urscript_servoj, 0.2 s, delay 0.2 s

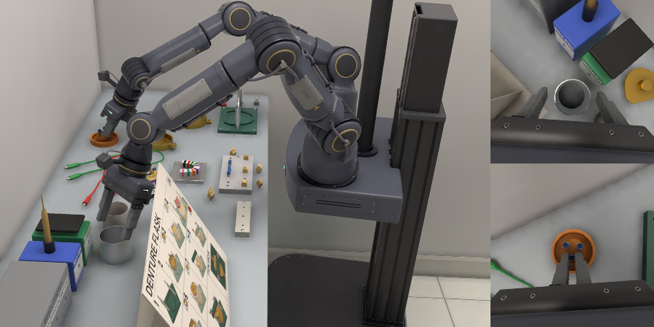R joints -25 72 -2 51 136 -49 61, 698 20 799, 46 -10 -88, -24 -97 -1, 10. L joints 34 29 8 90 126 -38 59, 503 524 845, 26 35 -90, 80 -60 0, 81. Torso joints 427. Camera 78 1573 1640, 12 -86 -50, -99 -16 3
servoj([-0.4326, 1.2610, -0.0435, 0.8840, 2.3787, -0.8508, 1.0605]) # right
rq_move(233) # right
servoj([0.5926, 0.4978, 0.1398, 1.5737, 2.2008, -0.6594, 1.0348]) # left
rq_move(67) # left
set_torso([0.427])

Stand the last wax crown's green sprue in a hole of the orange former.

servoj([-0.4296, 1.2639, -0.0361, 0.8764, 2.3841, -0.8656, 1.0503]) # right
rq_move(209) # right
servoj([0.5926, 0.4961, 0.1405, 1.5737, 2.2020, -0.6608, 1.0335]) # left
